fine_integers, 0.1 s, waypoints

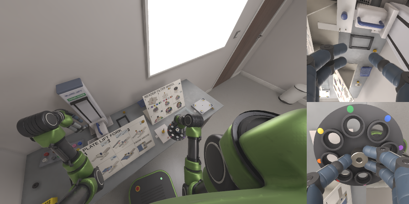R 359 -296 976, -1 -2 -100, -95 -31 2, 15, tips 0 -16 145, 12 16 146, -12 15 146. L 503 273 1148, 18 -22 -96, 93 36 9, 32, tips 0 25 146, 12 -24 147, -12 -24 147. Base. Camera 106 -25 1678, 61 -21 -77, -32 -95 0
35949,-29600,97633,25264,-18299,27,1483,0,-1631,14479,1151,1575,14609,-1152,1549,14609,50281,27291,114771,16362,23501,-1081,3179,0,2500,14576,1152,-2390,14656,-1151,-2390,14657,0,0,0

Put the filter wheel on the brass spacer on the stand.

38750,-24336,93062,26962,-16111,-49,22,0,-518,14074,1152,701,14296,-1151,638,14284,50270,27359,114766,16359,23497,-1080,3090,0,2490,14594,1151,-2415,14680,-1152,-2415,14680,-6,31,-2
